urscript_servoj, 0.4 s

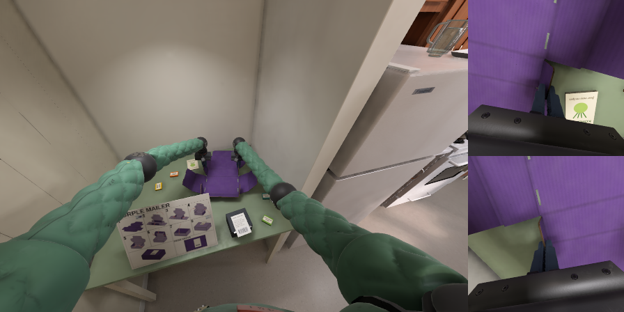R joints 48 2 -30 42 23 -86 23, 980 -107 67, -1 0 -100, 9 100 0, 2. L joints 69 11 -100 35 90 -65 20, 1001 148 67, -2 -1 -100, 10 100 -1, 6. Torso joints 927. Base. Head -5 41. Camera 154 -6 913, 74 -6 -67, -8 -100 0
servoj([0.8371, 0.0382, -0.5181, 0.7315, 0.4066, -1.4966, 0.3963]) # right
rq_move(251) # right
servoj([1.2026, 0.1948, -1.7440, 0.6083, 1.5674, -1.1432, 0.3477]) # left
rq_move(240) # left
set_torso([0.927])
set_base([0.000, 0.000, 0.0000])
set_head([-0.0794, 0.7204])

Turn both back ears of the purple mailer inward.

servoj([0.7742, 0.0709, -0.5309, 0.8713, 0.3699, -1.4669, 0.4383]) # right
rq_move(255) # right
servoj([1.2169, 0.2740, -1.7730, 0.7793, 1.4858, -1.0395, 0.4770]) # left
rq_move(255) # left
set_base([0.000, 0.000, -0.0002])
